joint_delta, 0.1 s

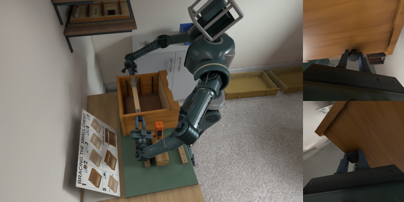R joints 62 27 -84 47 -12 84 8, 515 -69 979, -25 97 0, -48 -13 -87, 29. L joints 64 65 -114 68 25 92 17, 415 317 979, 17 -96 22, 88 24 40, 29. Torso joints 453. Base. Camera 297 946 1850, 5 -67 -75, -100 -8 0

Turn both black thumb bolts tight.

R511504465504535493709498 L507492519477443511309498 B500500500
